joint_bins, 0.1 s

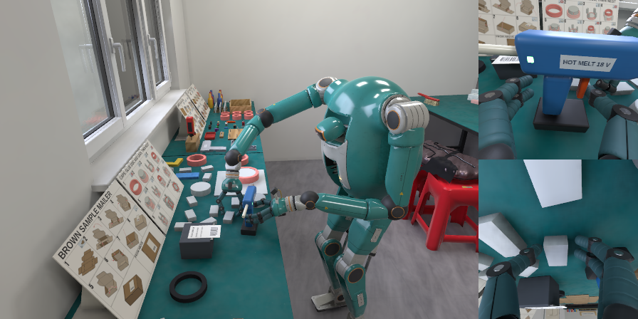R joints 71 34 -76 66 82 -49 -110, 565 -57 22, 18 35 -92, -90 44 -1, 50, tips 0 -34 145, 12 34 146, -12 33 146. L joints 8 8 -20 103 7 -24 90, 511 63 86, 88 -39 -27, -41 -91 0, 77, tips 0 48 145, 12 -47 146, -12 -47 146. Torso joints 478. Base. Camera 805 1097 761, -22 -89 -39, -97 26 -4

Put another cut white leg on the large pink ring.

128 128 128 128 128 128 127 85 128 130 128 128 126 128 128 126 128 128 128 128 128 128 128 128 151 128 128 128 128 128 128 128 128 128 128 128 128 128
